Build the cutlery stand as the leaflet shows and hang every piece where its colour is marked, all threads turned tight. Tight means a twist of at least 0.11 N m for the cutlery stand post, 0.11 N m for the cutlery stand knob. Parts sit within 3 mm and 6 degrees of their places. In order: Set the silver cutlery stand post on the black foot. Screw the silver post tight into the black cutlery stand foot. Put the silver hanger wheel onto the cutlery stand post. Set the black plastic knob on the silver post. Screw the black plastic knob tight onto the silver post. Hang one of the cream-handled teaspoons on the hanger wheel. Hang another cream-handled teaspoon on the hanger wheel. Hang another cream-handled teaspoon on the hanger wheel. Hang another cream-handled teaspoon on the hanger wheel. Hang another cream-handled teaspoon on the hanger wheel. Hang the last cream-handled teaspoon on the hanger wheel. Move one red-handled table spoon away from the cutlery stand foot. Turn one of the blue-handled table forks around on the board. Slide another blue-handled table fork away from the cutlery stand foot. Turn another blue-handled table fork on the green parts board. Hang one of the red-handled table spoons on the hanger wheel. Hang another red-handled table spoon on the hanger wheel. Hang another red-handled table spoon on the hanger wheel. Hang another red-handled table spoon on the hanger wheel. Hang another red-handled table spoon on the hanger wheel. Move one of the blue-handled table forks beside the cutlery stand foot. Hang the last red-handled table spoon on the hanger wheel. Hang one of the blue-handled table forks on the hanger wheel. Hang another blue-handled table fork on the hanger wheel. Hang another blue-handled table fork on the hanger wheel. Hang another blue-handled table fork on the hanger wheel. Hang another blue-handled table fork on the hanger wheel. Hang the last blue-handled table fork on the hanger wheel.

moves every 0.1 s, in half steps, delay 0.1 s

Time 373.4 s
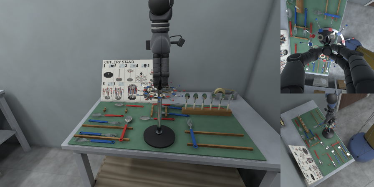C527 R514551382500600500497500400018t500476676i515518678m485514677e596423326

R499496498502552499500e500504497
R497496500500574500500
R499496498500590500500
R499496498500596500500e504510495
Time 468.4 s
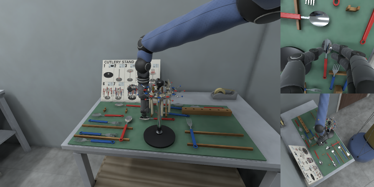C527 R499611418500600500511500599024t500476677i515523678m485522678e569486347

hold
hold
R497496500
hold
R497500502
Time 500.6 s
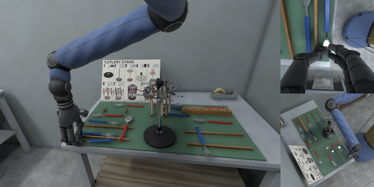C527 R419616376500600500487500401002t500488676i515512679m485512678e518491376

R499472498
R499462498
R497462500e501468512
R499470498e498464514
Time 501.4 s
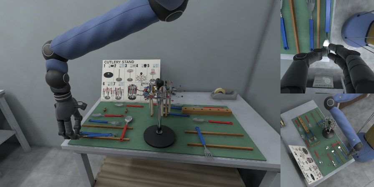C527 R419607376500600500487500401002t500488676i515512679m485512678e519483379

hold
hold
R497498500
R497500500
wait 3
R500490513500502500500
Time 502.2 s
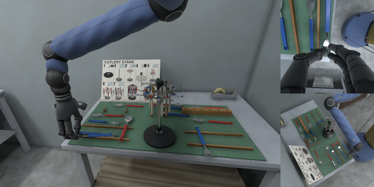C527 R419608376500600500487500401002t500488676i515512679m485512678e519483379

R503484530500506500500
R510476557500512500500
R514470579500518500500
R518466601500520500500
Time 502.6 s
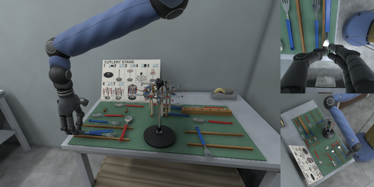C527 R420605383500600500482499402002t500488676i515512679m485512678e520481379

R518470611502522499500e502470509
R520478617502524499500e497472510
R518486616500524500500e487482510
R520494617502522499500
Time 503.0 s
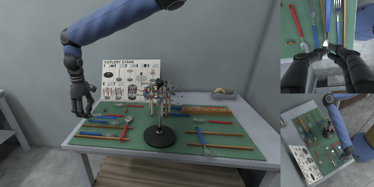C527 R424599407500600499466499406002t500488676i515512679m485512678e521475381

R521502619502522499500
R520514617503524500500
R518522616503524500500
R519532606503522498500
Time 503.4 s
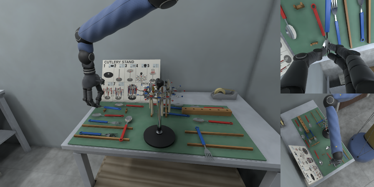C527 R429600433499600499450499413002t500488676i515512679m485512678e515474383

R515540594503520498500
R510544567504514499500
R506542545504510499500
R504532522
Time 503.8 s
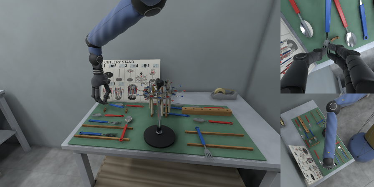C527 R433608454500600499438499421002t500488676i515512679m485512678e503479384

R501522504
R498510497
hold
hold
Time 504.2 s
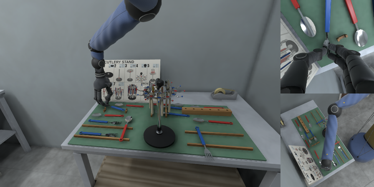C527 R434614457500600500437500423002t500488676i515512679m485512678e500482384

hold
R498502497
R498506497
R499508498
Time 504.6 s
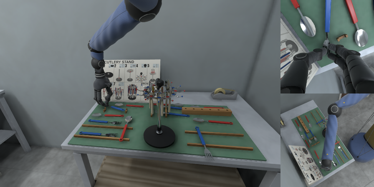C527 R434614457500600500437500423002t500488676i515512679m485512678e500483384

R497508500
R498508497
R499496498
R499496498
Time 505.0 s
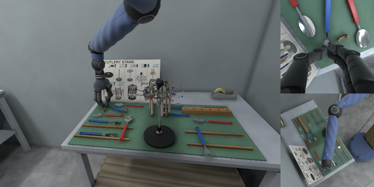C527 R434616457500600500437500423001t500488676i515512679m485512678e499484384

hold
hold
hold
hold
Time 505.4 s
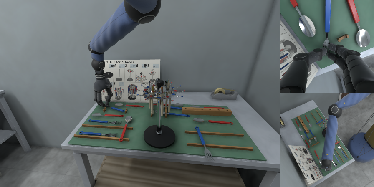C527 R434616457500600500437500423002t500488676i515512679m485512678e499484384

hold
Rt500506497i500493497m500496498
R498498497t500499499i500500499m500501500
Rt500494500i500505499m500505500
Rt500493501i500506500m500506501
Rt500493501i500506500
Rt500497500i500503500
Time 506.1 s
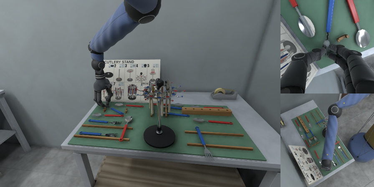C527 R434616457500600500437500423009t500483676i515515678m485515678e499484384

Rm500501500
Rt500501500
hold
hold
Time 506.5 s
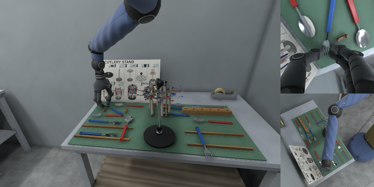C527 R434616457500600500437500423014t500481676i515518678m485518678e499484384

hold
hold
R499488498
R499478498500502500500
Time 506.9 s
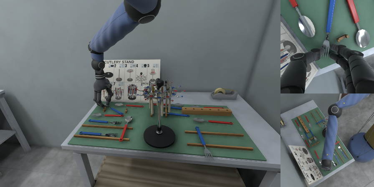C527 R434616457500600500437500423014t500481677i515518678m485518678e499484384

R498468494500508500500
R499462486500516500500t500496500i500504500m500504500
R503464473500532500500t500487500i500512500m500512500
R505472459500548500500t500480500i500520500m500520500
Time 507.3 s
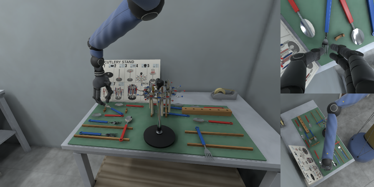C527 R434610456500600500432500427015t500481677i515518678m485518678e503481384

R506484444500562500500
R508492440502572499500
R507496435500576500500
R505496436501576502500e541532475
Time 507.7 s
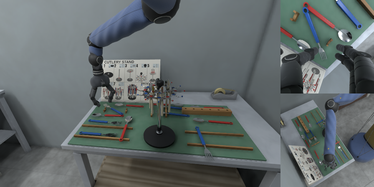C527 R435606445500600502407501464053t500462677i515537678m485537678e515485379

R505496436501578502500e541528475
R505494436500578500500e537534473
R505496436500576500500e533538471
R508496437501576502500e533534471
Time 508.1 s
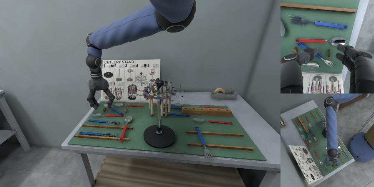C527 R437606432500600503402500521055t500461677i515538678m485538678e524492373

R506494438501576502500e536506481
R508494440501574502500e530492490
R506494441500572503500e528480497
R506496441500572503500e528478497
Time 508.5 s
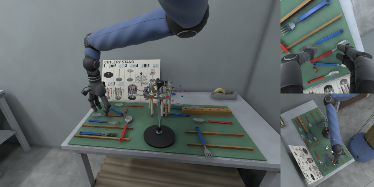C527 R439605418501600504429497570055t500461677i515538678m485538678e532495369

R504494442500572503500e525480497
R506494438500572503500e526496488
R506498444501568502500e522490493
R504506448502564503500e513466508
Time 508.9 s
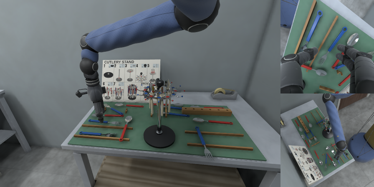C527 R441604406501600505476496597055t500461677i515538678m485538678e538491367

R503518460500548503500e508474507
R503530473498532501500e506506495
R501532484498518501500e503520490
R500526493
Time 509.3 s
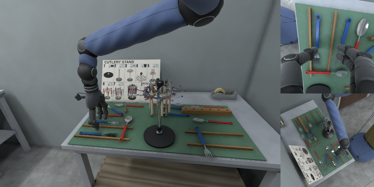C527 R442608397501600505513495599055t500461677i515538678m485538678e539488368

R499514498
hold
hold
hold
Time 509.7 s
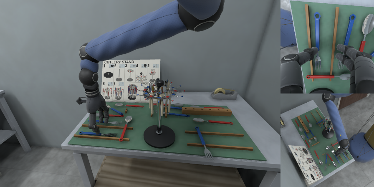C527 R442612396500600505516495599055t500461677i515538678m485538678e539491367

R499500498
R500502500
R498504501
R498506501
R499508498
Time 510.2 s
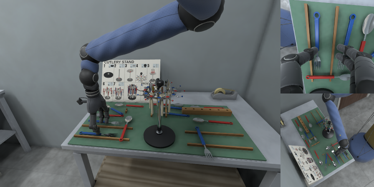C527 R442613397500600505516495599055t500461677i515538678m485538678e539491367

R498508497502500499500
R496506498
R499496498500500500500
hold
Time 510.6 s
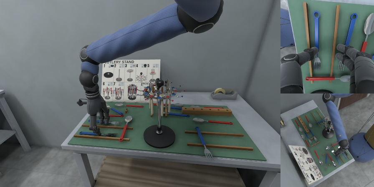C527 R442615396501600505516495599054t500461676i515538678m485538678e539492367

R497498500
hold
hold
hold
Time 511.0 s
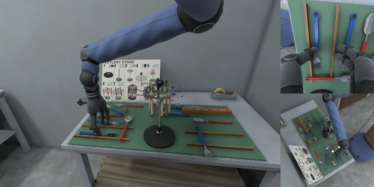C527 R442614397501600505516495599055t500461677i515538678m485538678e539492367

hold
R499500498t500499500
R497500500
R500500503
R499500506
R500500510
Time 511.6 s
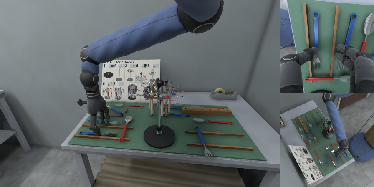C527 R442615397501600505516495599056t500460676i515538678m485538678e539492367

R500500513
hold
Rt500503500
hold
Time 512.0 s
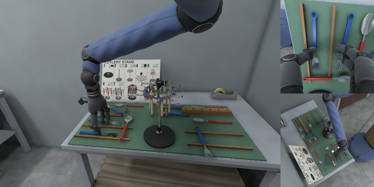C527 R442615399500600504516496599058t500458677i515538678m485538678e539492367

Rt500504500
R500494500t500505500
R500480500504500499500
R497474500
R499482498502502499500t500499500
hold
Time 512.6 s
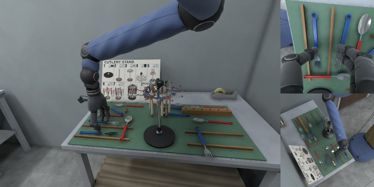C527 R442612399501600506516494599053t500462677i515538678m485538678e540490367

hold
hold
R512490489500498500500t500507500i500493500m500493500
R528482477497496500500t500512500i500488500m500488500
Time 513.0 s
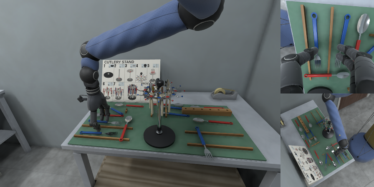C527 R443611399501600506516494598054t500461677i515538678m485538678e539490367

R547478465496496501500t500512500i500488500m500488500e549482479
R558480457493496500500t500512500i500488500m500488500e559482472
R553494464493496500500t500504500i500496500m500496500e551490472
R537512473496496501500t500504499i500497499m500497499
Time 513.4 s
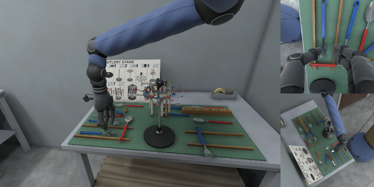C527 R453607391500600503513497599026t500476677i515524678m485524678e549487363

R518522487497498500500t500504500i500497500m500496500
R502520496t500505500i500496500m500495500
R499512498
Rt500501500i500499500m500499500
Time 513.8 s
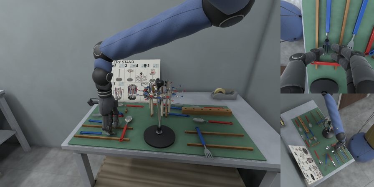C527 R457612389500600501512499599018t500480677i515521678m485520678e553488360

R498498497t500505498i500496499m500496499
Rt500500501i500498500m500499500
Rt500503499m500498499
R497502500t500498501m500500501
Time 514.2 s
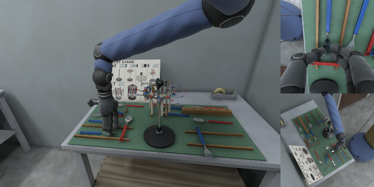C527 R457612389500600501512499599013t500483676i515518678m485517678e553489359

R497506500
R499508498
R499506498
R499508498
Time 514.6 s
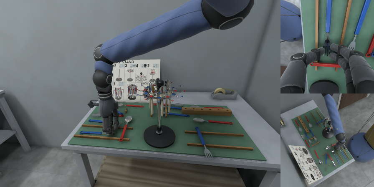C527 R457614389500600501512499599014t500482677i515518678m485518679e553490359

R497508500m500500499
R497508500
R497508500
R499508498
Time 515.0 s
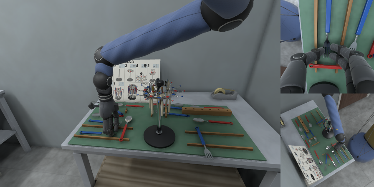C527 R457616389500600501512499599014t500481677i515518678m485517678e553491359

R499498498
Rt500499500
hold
hold
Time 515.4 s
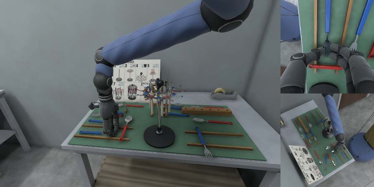C527 R457616389500600501512499599014t500481676i515518678m485517678e553491359

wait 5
Rt500504500i500496500m500496500
R499500498
Rt500504500i500496500m500496500
Rt500505500i500496500m500501500
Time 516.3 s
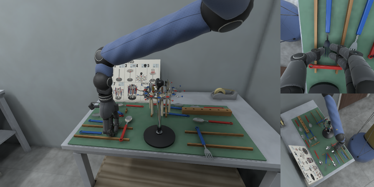C527 R457616389500600501512499599011t500482677i515516678m485516678e553491359

R497500500t500505500i500496500
Rt500506500i500495500
R499500498t500506500i500499500
Rt500501500i500499500m500499500
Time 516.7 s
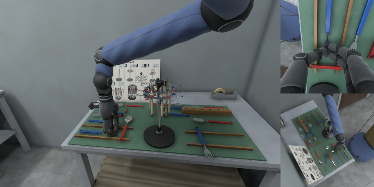C527 R457616389500600501512499599005t500487677i515513678m485516678e553491359

R499500498t500505497i500495498m500495499
Rt500508496i500492497m500492498
Rt500510495i500491496m500492497
R499498498
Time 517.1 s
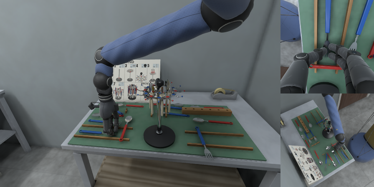C527 R457616389500600501512499599002t500488677i515513679m485513677e553491358

hold
hold
R499494498
R499486498
R497472500
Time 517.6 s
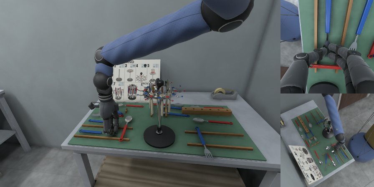C527 R457616389500600501512499599002t500488677i515513678m485513677e553491359

R497460500
R497460500
R499470498
R499484498
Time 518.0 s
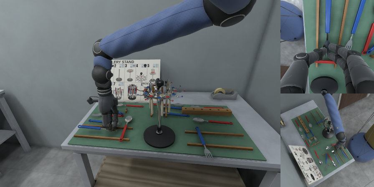C527 R457608389500600501512499599002t500488677i515513678m485513677e554488359

hold
hold
hold
R498496497500490500500
R495496494500478500500
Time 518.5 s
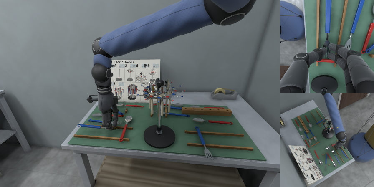C527 R457607389500600501512499599002t500488677i515513678m485513677e554487359

R494496492500462500500e498488507
R492496489500446500500e496482511
R489496488500434500500
R489496486499428498500
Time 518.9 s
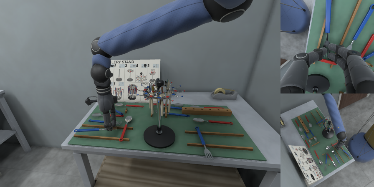C527 R456607388500600501484499599002t500488677i515513678m485513677e554485361

R490496487499424498500
R490494487498424501500e496478511
R489496486498426501500e496476511
R489494486500426500500
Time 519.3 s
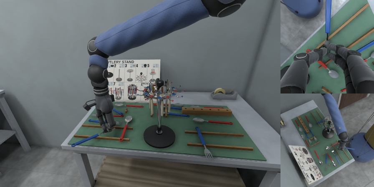C527 R455607385500600501434500575002t500488677i515513678m485513677e552481364

R490494487500426500500
R490496487499426498500
R489496486499424498500e488482514
R489496486500424500500e492476513
